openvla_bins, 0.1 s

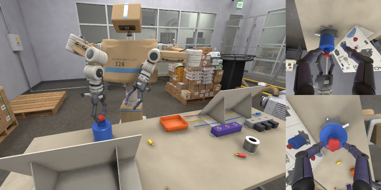R -221 115 674, 0 93 38, 20 -37 91, 49, tips 0 -33 146, 0 33 146. L -69 53 720, -44 90 -3, 63 29 -72, 62, tips 0 40 146, 0 -39 147. Base. Camera 540, 0 -93 -37

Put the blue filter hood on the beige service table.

128 128 128 128 128 128 89 128 132 128 128 124 128 128 128 128 128 128 128 127 128 128 128 128 128 128 128 128 128
